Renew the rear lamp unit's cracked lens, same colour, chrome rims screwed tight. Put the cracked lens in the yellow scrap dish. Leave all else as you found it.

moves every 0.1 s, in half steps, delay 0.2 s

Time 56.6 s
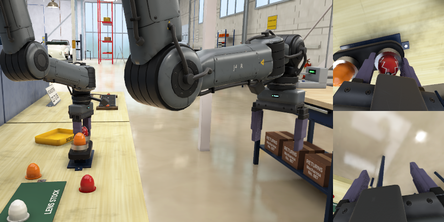C511 R565551430500600500571500430094e498506370 L422581539500600500524500597057e409506455

hold
hold
L500498503501504502500
L500500503500520500500
L501500502500542500500
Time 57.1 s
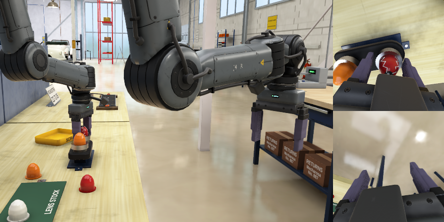C511 R565551430500600500571500430094e498506370 L422580539500600500525500597067e409506455

L498500501500570500500
L500500500500594500500
L500500500500606500500
L500500500500608500500
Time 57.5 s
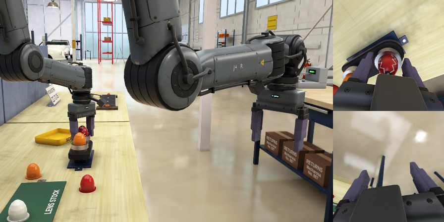C511 R565551430500600500571500430094e498506370 L422580539500600500562500579067e406507455

L500502500500606500500
L500500500499606498500
L500500500499608498500
L500500500500608500500
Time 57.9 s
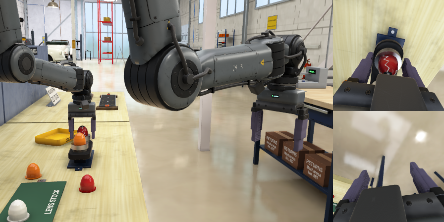C511 R565551430500600500571500430094e498506370 L422581539499600500600501508067e400507454

L500500500500606500500
L500500500499606498500
L501500502499606498500
L501500502500608500500
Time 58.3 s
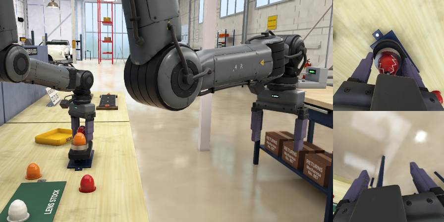C511 R565551430500600500571500430094e498506370 L422581539499600500573501431067e396507455

L500502500500608500500
L499502498499606498500
L500500500499606498500
L501498502500606500500
